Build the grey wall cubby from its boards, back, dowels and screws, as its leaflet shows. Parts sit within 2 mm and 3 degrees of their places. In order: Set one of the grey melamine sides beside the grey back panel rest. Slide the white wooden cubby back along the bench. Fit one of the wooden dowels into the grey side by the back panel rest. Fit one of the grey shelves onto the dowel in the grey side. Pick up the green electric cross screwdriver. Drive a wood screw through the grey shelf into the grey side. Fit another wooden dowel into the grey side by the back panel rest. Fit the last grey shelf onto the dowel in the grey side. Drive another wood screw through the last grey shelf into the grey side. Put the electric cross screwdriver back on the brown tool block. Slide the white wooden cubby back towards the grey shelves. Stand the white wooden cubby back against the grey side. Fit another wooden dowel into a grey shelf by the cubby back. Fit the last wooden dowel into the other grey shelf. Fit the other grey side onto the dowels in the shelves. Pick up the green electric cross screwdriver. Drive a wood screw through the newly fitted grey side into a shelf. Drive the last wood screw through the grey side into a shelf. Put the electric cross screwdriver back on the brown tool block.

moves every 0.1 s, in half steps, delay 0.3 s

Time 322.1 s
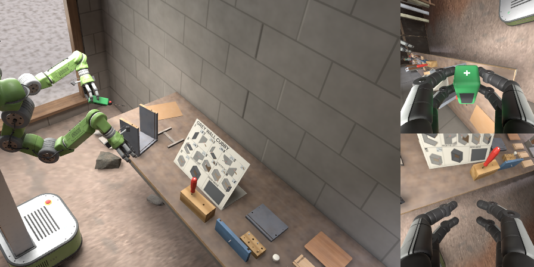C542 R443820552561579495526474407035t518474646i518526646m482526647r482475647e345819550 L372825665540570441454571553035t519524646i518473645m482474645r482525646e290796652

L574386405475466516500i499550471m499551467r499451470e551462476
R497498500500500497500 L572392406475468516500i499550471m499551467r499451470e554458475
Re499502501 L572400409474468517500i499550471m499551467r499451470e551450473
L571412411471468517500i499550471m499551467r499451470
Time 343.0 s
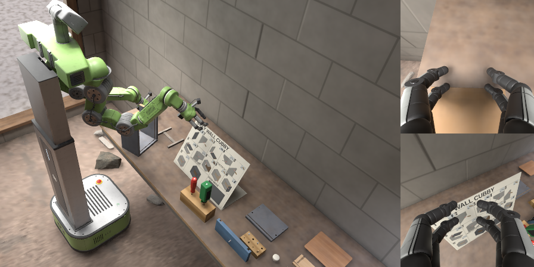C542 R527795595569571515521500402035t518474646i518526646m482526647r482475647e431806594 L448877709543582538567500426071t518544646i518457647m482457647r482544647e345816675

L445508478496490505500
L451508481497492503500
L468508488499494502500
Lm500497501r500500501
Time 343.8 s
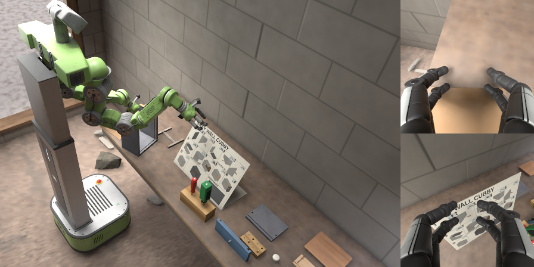C542 R527795595569571515521500402035t518474646i518526646m482526647r482475647e431806594 L431877701536584542576500435071t518544646i518457647m482457646r482543646e332814673

hold
Lm500497500
Lr500502500
L493496502
L495472503
L507442519499498502500r500502500
L522424551499496504500m500501500r500501500
L528424575502494504500m500502500r500499500
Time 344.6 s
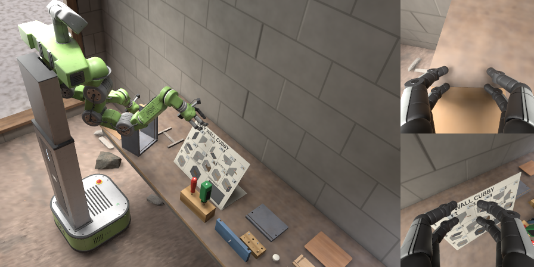C542 R527795595569571514521500402035t518474646i518526646m482526647r482475647e431806594 L430877701535584541576500435071t518544646i518457647m482456647r482543647e332814673

L524440582501494498500r500499500
L521458579500494497500
L519468578500496497500
L517474563
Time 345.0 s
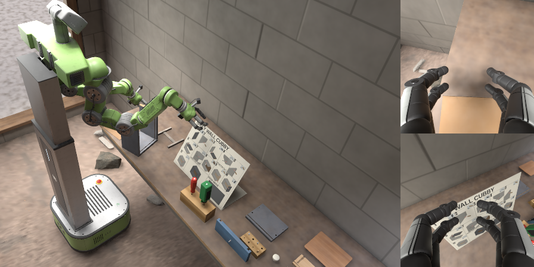C542 R527795595569571515521500402035t518474646i518526646m482526647r482475647e431806594 L434863711532585542577502437071t518544646i518457647m482455647r482544647e337810674

L506486532
hold
hold
hold
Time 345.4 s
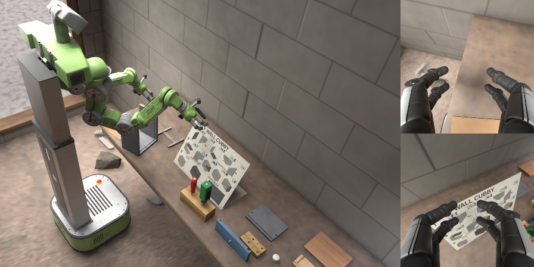C542 R527795595569571514521500402035t518474646i518526646m482526647r482475647e431806594 L439856727533585542579500439071t518544646i518457647m482456647r482544647e345809677

B497499500
B487494500
B472488500
B461483500
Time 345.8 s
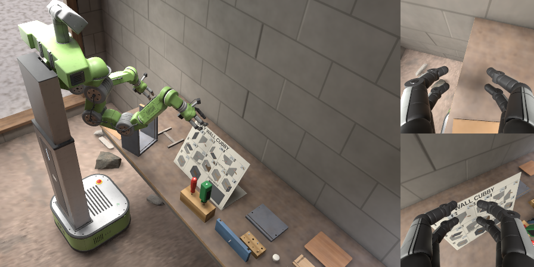C542 R527795595569571515521500402035t518474646i518526646m482526647r482475647e431806594 L439855728533584542579500439071t518544646i518457647m482456647r482544647e345809677

B457481500
B462482500
Le506518502 B473487500
B488495500
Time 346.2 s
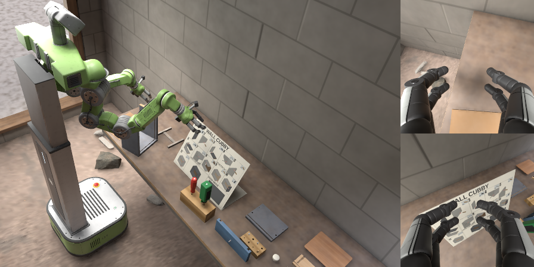C542 R523796587569571514521499402035t518474646i518526646m482526647r482475647e425806584 L434856719533585542579500439071t518544646i518457647m482456647r482544647e340809667

hold
Re500498500 Le500514500
hold
hold
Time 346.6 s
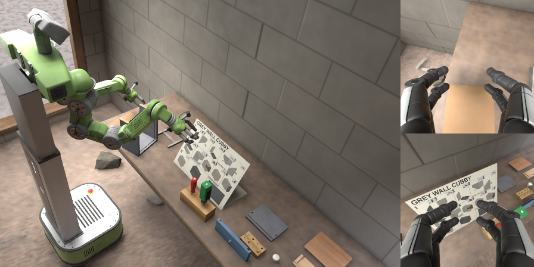C542 R516795569570570515521501402035t518474646i518526646m482526647r482475647e420806572 L428854703533584543579500439071t518544646i518457647m482456647r482544647e335810655

hold
hold
hold
L500504506500500500500
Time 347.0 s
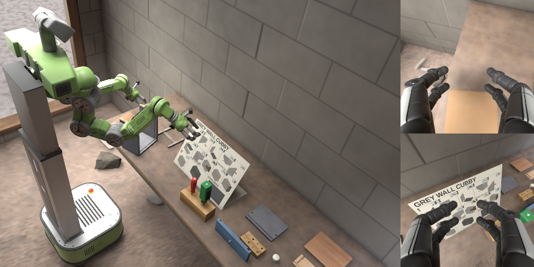C542 R518795575569571514521499402035t518474646i518526646m482526647r482475647e420806573 L429856708533585542579500439071t518544646i518457647m482456647r482544647e335812656

L500502506
L500506500
L507538492500502500500
L513568488501504498500
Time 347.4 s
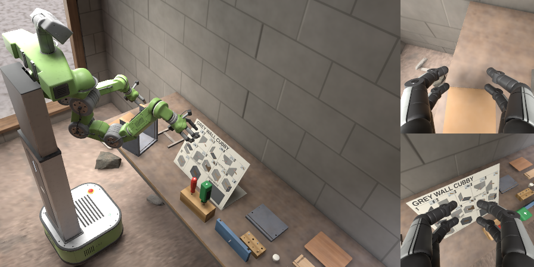C542 R517795573569571515521500402035t518474646i518526646m482526647r482475647e420806572 L429855706533584543579500439071t518544646i518457647m482456647r482544647e335812655

R497498497 L509550492501504498500
L503518497
hold
hold
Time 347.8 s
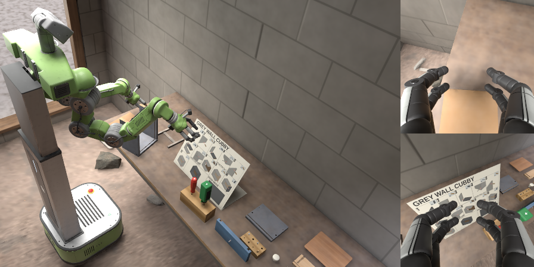C542 R517795573569571514521500402035t518474646i518526646m482526647r482475647e420806572 L431863705533584542578500438071t518544646i518457647m482456647r482544647e336814655

hold
hold
hold
L498500499
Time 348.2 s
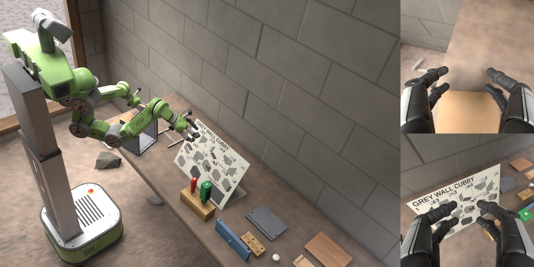C542 R517795573569571514521500402035t518474646i518526646m482526647r482475647e420806572 L432866705534584542578500437071t518544646i518457647m482456647r482544647e336815655

hold
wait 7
L498518499500502500500
L500538497500504500500
L500544497
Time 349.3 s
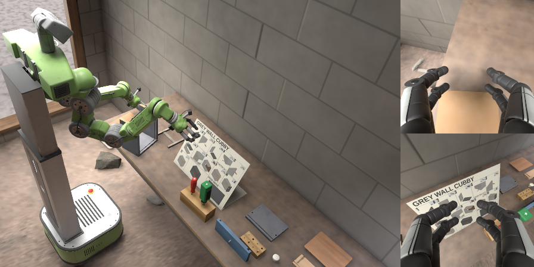C542 R517795573569571514521500402035t518474646i518526646m482526647r482475647e420806572 L432866704534584542578500437071t518544646i518457647m482456647r482544647e336815655

L500542497500504497500
L498534496
L491526495500500500500
L476514487499496502500
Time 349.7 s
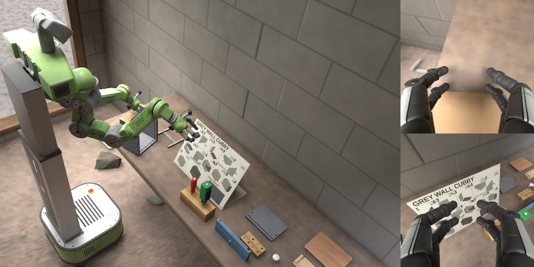C542 R517795573569571514521500402035t518474646i518526646m482526647r482475647e420806572 L432872704534584542577500436071t518544646i518457647m482456647r482544647e337817655

L457510476499492502500
L444510470497490503500
L437510469495488503500r500499500
L437510469495490503500
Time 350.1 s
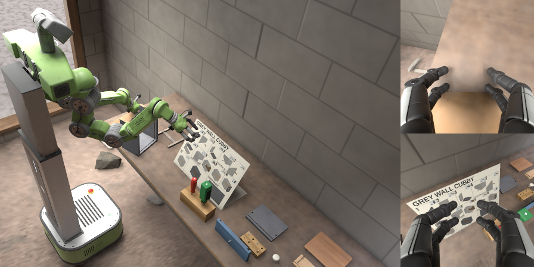C542 R517795573569571514521500402035t518474646i518526646m482526647r482475647e420806572 L431877703535584541576500436071t518544646i518457647m482457646r482544647e335818655

L443510468496492505500
L447510470496492505500
L453510475497492503500m500498501
L468510485m500497501
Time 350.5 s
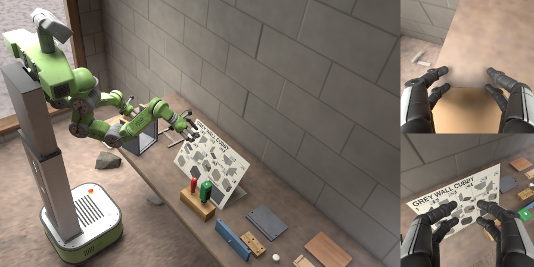C542 R517795573569571515521500402035t518474646i518526646m482526647r482475647e420806572 L419877696531585542581499441071t518544646i518457647m482458646r482544647e325817652

Lr500498500
hold
Lm500496500
hold
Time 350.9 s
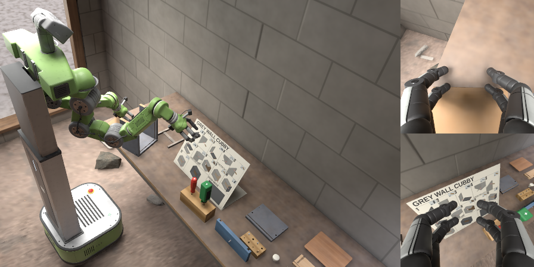C542 R517795573569571515521500402035t518474646i518526646m482526647r482475647e420806572 L411877691528586543584500445071t518544646i518457647m482458646r482544646e318816650

hold
Lm500496501
Lr500498501
L492508501499500502500m500495501
hold
L493510496
L495510490
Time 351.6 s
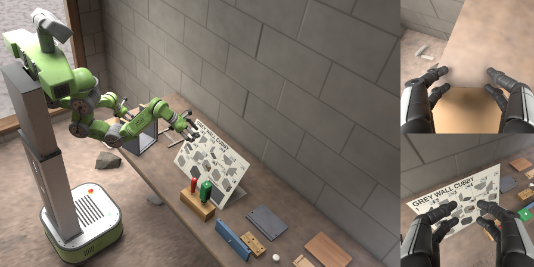C542 R517795573569571515521500402035t518474646i518526646m482526647r482475647e420806572 L411877691528586542584500445071t518544646i518457647m482458647r482544647e318816650

L495510490499502502500m500495500
Lm500497500r500501500
hold
Lm500499500r500503500
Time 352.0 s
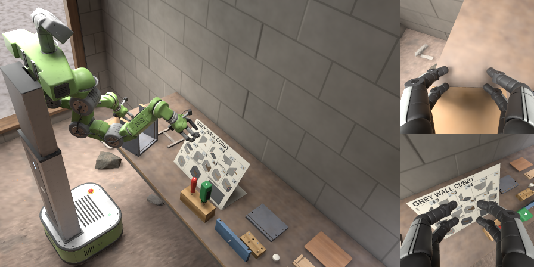C542 R517795573569571514521500402035t518474646i518526646m482526647r482475647e420806572 L412877690528586542583500445071t518544646i518457647m482455647r482541647e318816650

hold
Lm500500501r500504500
hold
Lm500501501r500505500
hold
Rt500499500i500501500m500501500r500499500 L496508499m500501500r500505500
L497492500
L497470503m500501500r500505500
L502450504m500501500r500502500
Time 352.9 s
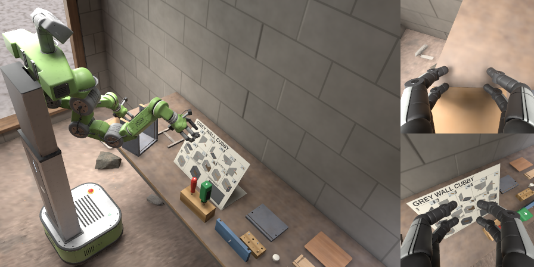C542 R517795573569571514521500402035t518474646i518526646m482526647r482475647e420806572 L411877689528587542583500444071t518544646i518457647m482455647r482542646e318816651

Re500498500 L500448503r500499500e500500500
L500466503r500498500e503504500
L497486503e503502500
L499496502r500498500
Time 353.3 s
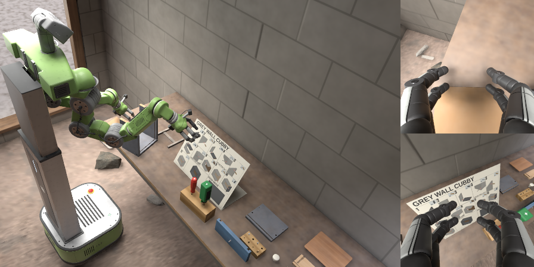C542 R517795573569571514521500402037t518474646i518526646m482527647r482474647e420806572 L412870690528587541583500444071t518544646i518457647m482456647r482546646e318814650

hold
hold
hold
hold
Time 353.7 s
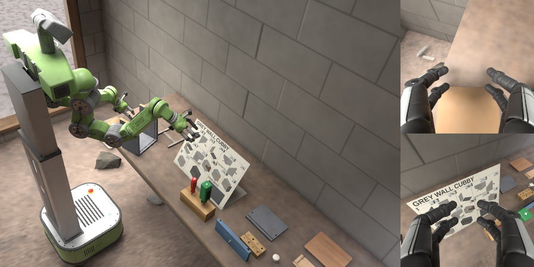C542 R517795573569571514521500402037t518474646i518526646m482527647r482474647e420806572 L412867690528587541583500444071t518544646i518457647m482456647r482544646e319815650

R496498499
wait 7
L503458542499502502500
L507416589499504502500
L510390613499506502500
L511382618500510500500
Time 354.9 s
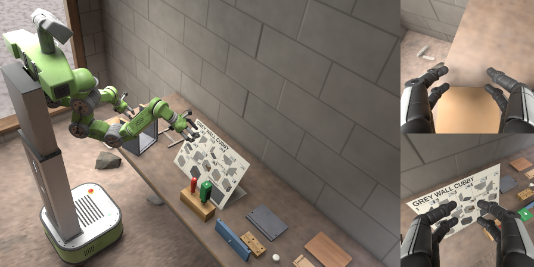C542 R517795573569571514521500402037t518474646i518526646m482527647r482474647e420806572 L412867691527587541583500444071t518544646i518457647m482456647r482544646e319815650

L510378616504514495500
L510384604508520491500
L504408578512524486500
L498430554516526482500
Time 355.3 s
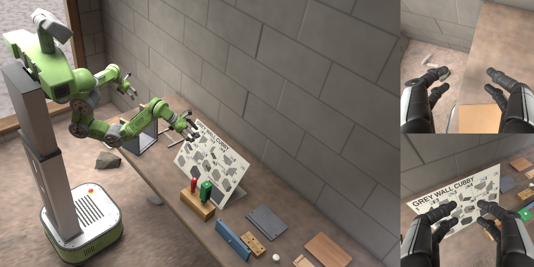C542 R517795573569571515521500402037t518474646i518526646m482527647r482474647e420806572 L415843716530587539579500439071t518544646i518457647m482456647r482544646e329810654

L493450539517526480500
L488458538516526482500
L486458546513524485500
L487458555511520488500
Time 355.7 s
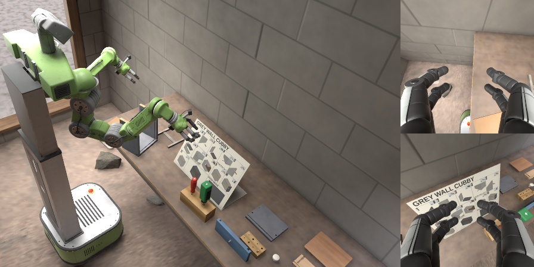C542 R517795573569571515521500402037t518474646i518526646m482527647r482474647e420806572 L416824732546580539566498425071t518544646i518457647m482456647r482544646e334806661

L491474537507512492500
hold
L496498499
hold
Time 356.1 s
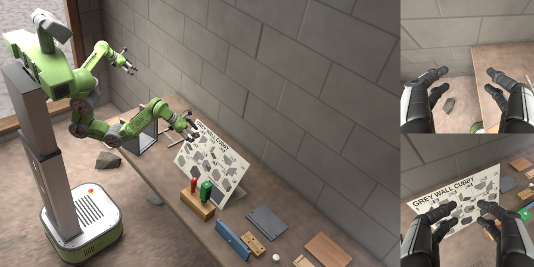C542 R517795573569571514521500402037t518474646i518526646m482527647r482474647e420806572 L414815742560571537553500415071t518544646i518457647m482456647r482544646e334806664

hold
hold
L500502500
hold
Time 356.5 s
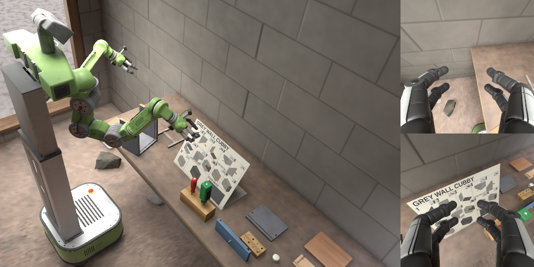C542 R517795573569571514521500402037t518474646i518526646m482527647r482474647e420806572 L414814742561570537552500415071t518544646i518457647m482456647r482544646e334806665

hold
hold
B499500500
B495502500
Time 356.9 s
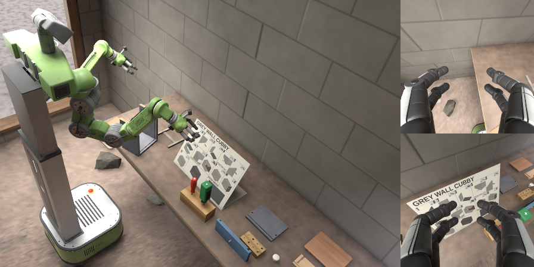C542 R517795573569571514521500402037t518474646i518526646m482527647r482474647e420806572 L414815742561570537552500415071t518544646i518457647m482456647r482544646e334806665

B487504500
B478508500
B469511500
B461514499
B454516499
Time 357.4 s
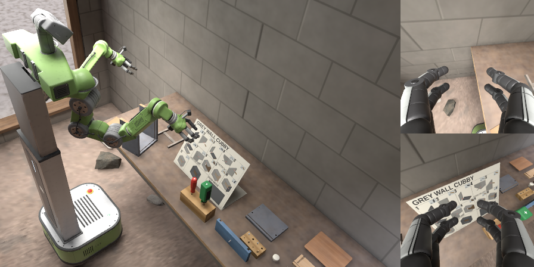C542 R516796572569571514521500402037t518474646i518526646m482527647r482474647e418806571 L413815741560571537552500415071t518544646i518457647m482456647r482544646e331806664

B448519500
B443521500
B440522500
B437522500
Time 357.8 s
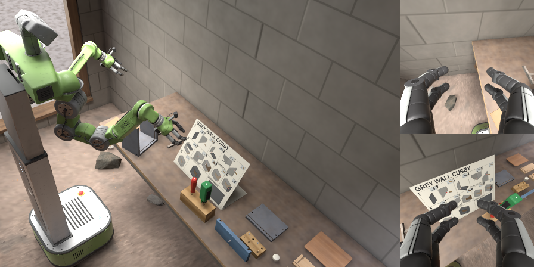C542 R498795565569571514520500402037t518474646i518526646m482527647r482474647e401806564 L396815734561570537552500415071t518544646i518457647m482456647r482544646e315806657

B436523500
B436523499
B437523499
B440522500
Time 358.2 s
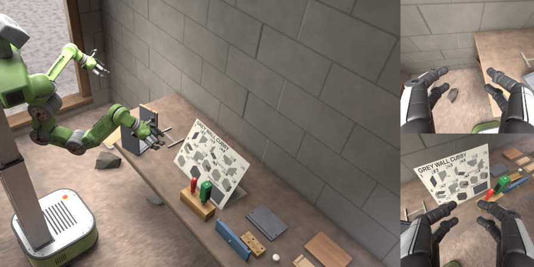C542 R473795555569571514520500402037t518474646i518526646m482527647r482474647e376806554 L370815724561570537552500415071t518544646i518457647m482456647r482544646e289806647

B444520500
B450518500
B456516500
B463513500
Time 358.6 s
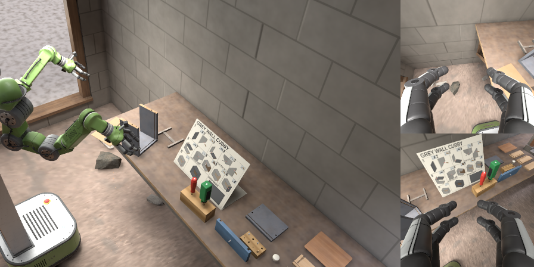C542 R445795544569571514520500402037t518474646i518526646m482527647r482474647e349806543 L343815713561570537552500415071t518544646i518457647m482456647r482544646e262806637

B471510500
B480507500
B489504500
hold
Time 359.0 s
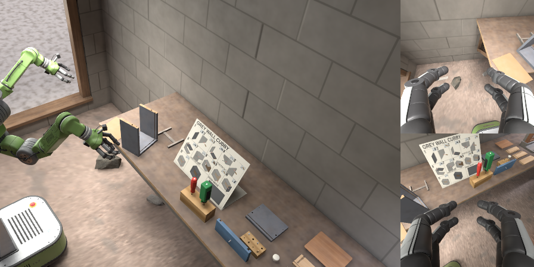C542 R425795536570570514520500402037t518474646i518526646m482527647r482474647e329806536 L323815705561570537552500415071t518544646i518457647m482456647r482544646e243806629

hold
hold
hold
hold
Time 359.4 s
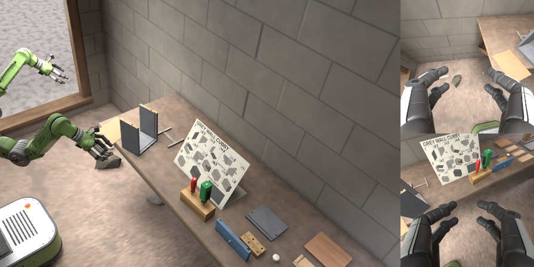C542 R419795533570570514520500402037t518474646i518526646m482527647r482474647e323806533 L317814703561570537552500415071t518544646i518457647m482456647r482544646e237806626

hold
hold
hold
hold
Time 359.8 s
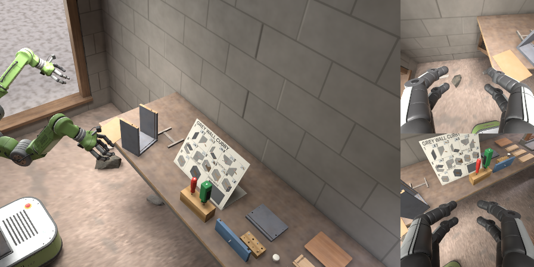C542 R421795534569571514520500402037t518474646i518526646m482527647r482474647e324806533 L318815703561570537552500415071t518544646i518457647m482456647r482544646e237806626

R491512519472496499500
R481524537442490500500
R476530548431486501500
R475532553428486504500
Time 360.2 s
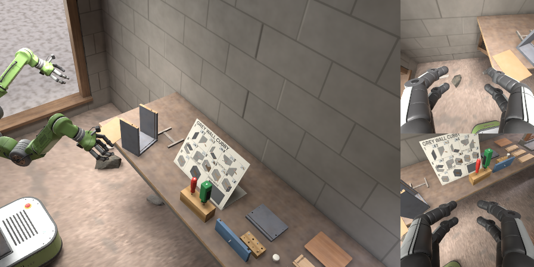C542 R420795534569571514520500402037t518474646i518526646m482527647r482474647e324806533 L318815703561570537552500415071t518544646i518457647m482456647r482544646e237806627

R474538557423484507500
R472542560420480510500
R468548565419476511500
R465552568417474513500
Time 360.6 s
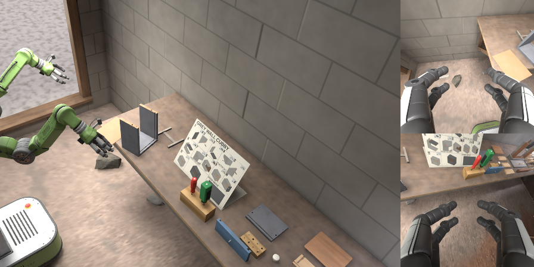C542 R416802543569571486529455416037t518473646i518527646m482527647r482474647e320813543 L318815703561570537552500415071t518544646i518457647m482456647r482544646e237806627

R462554571416474514500
R460556574417472516500
R457558577422472517500
R456560575425472517500
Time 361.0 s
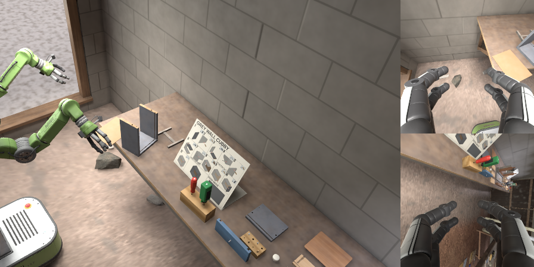C542 R410812556569558457546419463037t518473646i518527646m482527647r482474647e313821551 L318815703561570537552500415071t518544646i518457647m482456647r482544646e237806626

R456560575426472515500
R455560573429474515500
R454560571430474513500
R454560571429474512500
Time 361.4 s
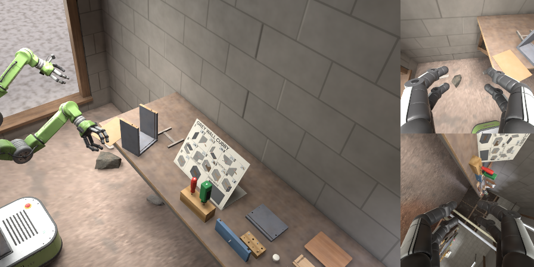C542 R401824573574536444557422525037t518473646i518527646m482527647r482474647e305826554 L318815703561570537552500415071t518544646i518457647m482456647r482544646e237806626

R454560571430476511500
R454558568431478509500
R454558566428478509500
R454558566427480508500
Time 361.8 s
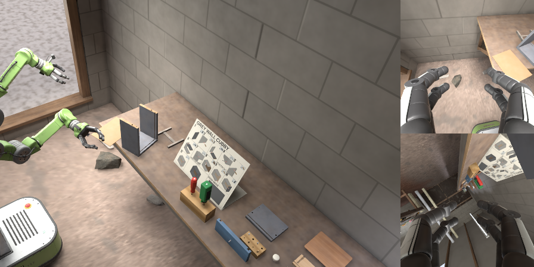C542 R391837590583512446553456572037t518473646i518527646m482527647r482474647e301830556 L318815703561570537552500415071t518544646i518457647m482456647r482544646e237806626

R455556564427480508500
R457554561426480509500
R459552557426478509500
R460552555423474510500
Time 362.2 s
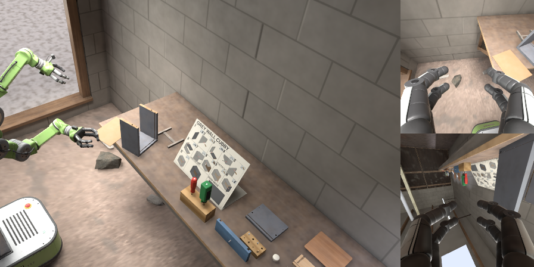C542 R381849605591491459541505591037t518473646i518527646m482527647r482474647e300831561 L318815703561570537552500415071t518544646i518457647m482456647r482544646e237806626

R460550552418472508500
R462548549418468508500
R466546545418462508500
R472542542421458508500
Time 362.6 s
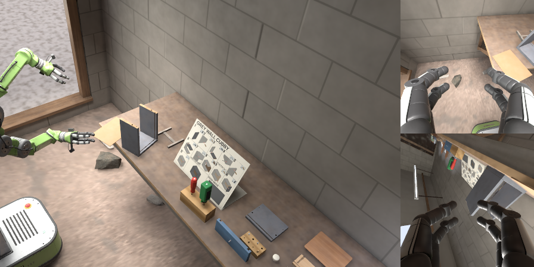C542 R371861620597480484525558578037t518473646i518527646m482527647r482474647e297832566 L318815704561570537552500415071t518544646i518457647m482456647r482544646e237806626

R478540537431458506500
R487536534441460504500
R498532527458470503500
R509528521476482503500
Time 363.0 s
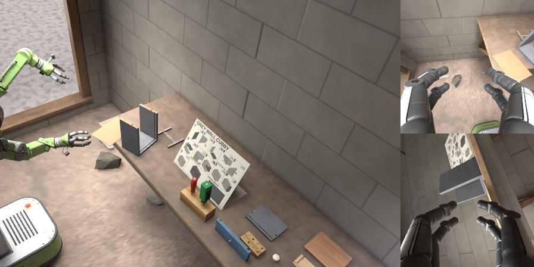C542 R363871632597486522506594533037t518473646i518527646m482527647r482474647e294831558 L318815703561570537552499415071t518544646i518457647m482456647r482544646e237806626

R515528516490490502500
R517528514
R512516508
hold
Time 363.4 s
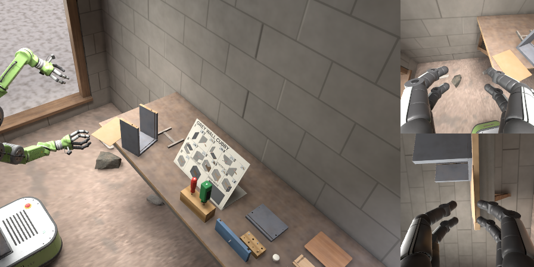C542 R362879639589499545500600501037t518473646i518527646m482527647r482474647e295830553 L318815703561570537552500415071t518544646i518457647m482456647r482544646e237806627

hold
hold
R500498500
hold
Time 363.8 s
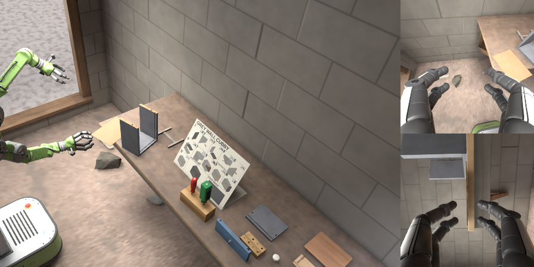C542 R364883641588500547500600500037t518473646i518527646m482527647r482474647e296831557 L318815704561570537552499415071t518544646i518457647m482456647r482544646e237806627

hold
hold
hold
hold
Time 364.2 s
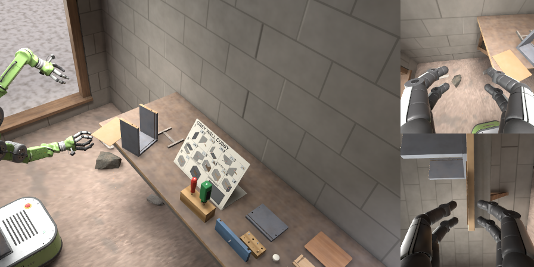C542 R364883641588500547500600500037t518473646i518527646m482527647r482474647e296831557 L318815703561570537552500415071t518544646i518457647m482456647r482544646e237806627

hold
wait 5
R512500511501504498500e509488535 Le497490497
R523502523501508498500
R529500525
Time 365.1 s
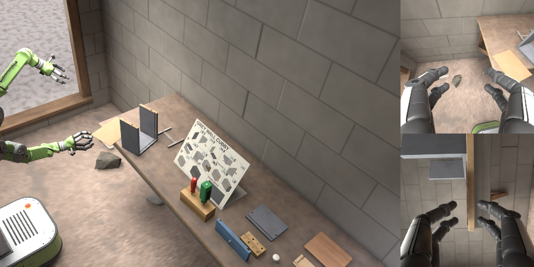C542 R364883641588500547500600500037t518473646i518527646m482527647r482474647e296831557 L318815703561570537552500415071t518544646i518457647m482456647r482544646e237806627

R531502519
R532500515
R528498511
R516498506
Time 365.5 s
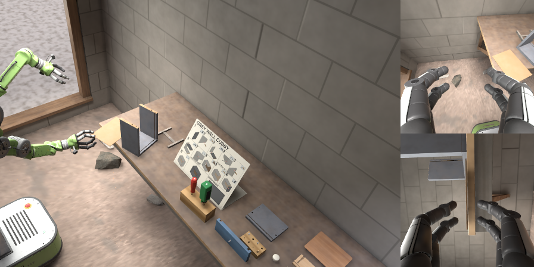C542 R369884645590499544501600500037t518473646i518527646m482527647r482474647e299829565 L318815703561570537552500415071t518544646i518457647m482456647r482544646e237805626

hold
hold
hold
hold
